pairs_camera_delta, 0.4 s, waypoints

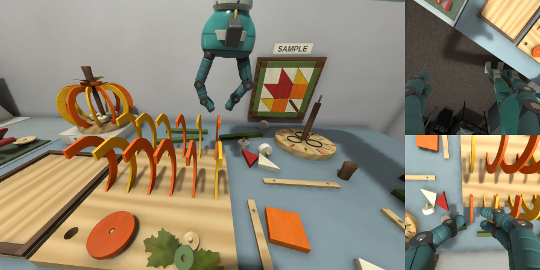R 38 -69 291, -5 83 56, -100 -5 -1, 23, tips 0 -21 145, 12 20 147, -12 20 147. L -417 -36 -106, 0 88 48, 90 -21 38, 126, tips 0 75 145, 12 -74 147, -12 -74 147. Base. Head -25 29. Camera 234, 0 -88 -48

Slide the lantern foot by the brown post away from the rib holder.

R: position x=+16 y=-17 z=-2 rotation rx=-0.5 ry=+0.9 rz=+0.5 grip=+13 thumb thumb_x=+0 thumb_y=-7 thumb_z=+0 index index_x=+0 index_y=+6 index_z=+0 middle middle_x=+0 middle_y=+6 middle_z=+0 | L: position x=+0 y=+0 z=+0 | base forward=+0 left=+0 turn_left=+0.0
